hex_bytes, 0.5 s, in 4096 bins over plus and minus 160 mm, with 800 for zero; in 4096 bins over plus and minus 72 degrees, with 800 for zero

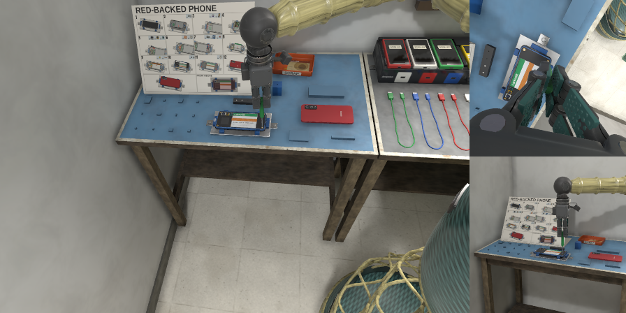R 19 625 649, 1 100 0, 3 0 -100, 6. Base. Camera 1585, -8 81 59, 100 9 0

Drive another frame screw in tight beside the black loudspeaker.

7FF80281B7F77F9E15FFF800800800
